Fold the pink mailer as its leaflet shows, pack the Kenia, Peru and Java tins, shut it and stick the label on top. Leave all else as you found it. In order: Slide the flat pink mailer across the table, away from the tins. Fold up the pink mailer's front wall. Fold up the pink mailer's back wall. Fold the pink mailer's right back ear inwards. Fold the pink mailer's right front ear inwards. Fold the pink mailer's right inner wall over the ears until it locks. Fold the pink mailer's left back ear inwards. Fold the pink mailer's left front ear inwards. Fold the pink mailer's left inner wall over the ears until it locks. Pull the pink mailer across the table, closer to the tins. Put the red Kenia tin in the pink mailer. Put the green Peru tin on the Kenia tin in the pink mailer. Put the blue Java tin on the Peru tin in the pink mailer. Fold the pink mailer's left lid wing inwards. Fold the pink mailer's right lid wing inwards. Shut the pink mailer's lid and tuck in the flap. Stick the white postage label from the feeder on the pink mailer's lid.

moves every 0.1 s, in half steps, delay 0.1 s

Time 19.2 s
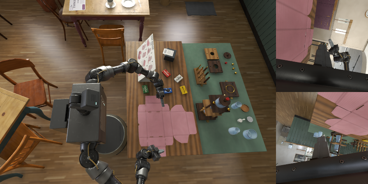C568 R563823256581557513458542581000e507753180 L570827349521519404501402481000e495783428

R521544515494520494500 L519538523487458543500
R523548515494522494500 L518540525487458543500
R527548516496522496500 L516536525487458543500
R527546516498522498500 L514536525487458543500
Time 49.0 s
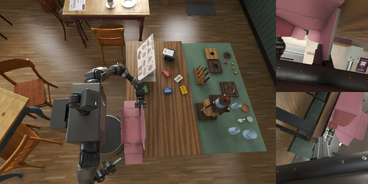C568 R476867239581505558469419550000e415802178 L519849331505532405600501505002e467805431

R499524480530538530500
R501516486519524519500
hold
hold
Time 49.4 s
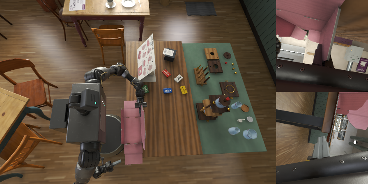C568 R475871235591512539497407538000e406804184 L519849331505532405600500505002e467805431

R500500502500500500500
hold
hold
R502502500 L500510500
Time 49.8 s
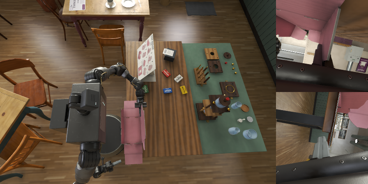C568 R475872235592513538497407538000e405804184 L519849331505532405600501505002e467805431

Re505496508 Le500490494
Re505492518 Le501482490
Re502488526 Le501476486
Re500488530 Le501476484
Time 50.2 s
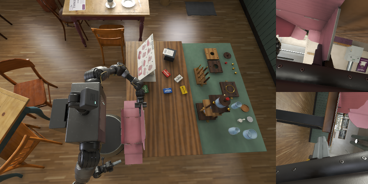C568 R476872235592513538497407538000e406804186 L519849331505532405600500505002e467803431

Re500486534 Le501474482
Re500486536 Le503472480
Re502486540 Le503470480
Re501486542 Le505470480
